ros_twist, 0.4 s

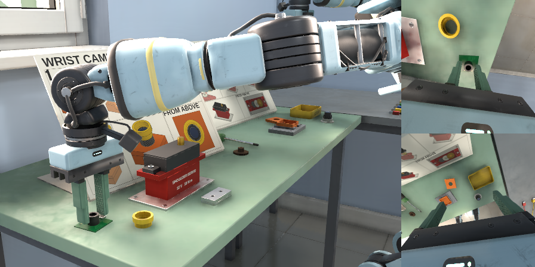R 578 -129 242, 0 0 -100, 0 -100 0, 110. L 350 774 23, 0 -1 -100, -17 99 -1, 29. Base. Camera -238 1078 330, 70 -66 -26, -68 -73 0

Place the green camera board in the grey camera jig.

right_twist: {linear: {x: 0.000, y: 0.000, z: 0.000}, angular: {x: 0.00, y: 0.00, z: 0.00}}
right_gripper: {position: 0.110}
left_twist: {linear: {x: 0.000, y: 0.000, z: 0.010}, angular: {x: 0.00, y: 0.00, z: 0.00}}
left_gripper: {position: 0.013}
cmd_vel: {linear: {x: 0.000, y: 0.000}, angular: {z: 0.000}}
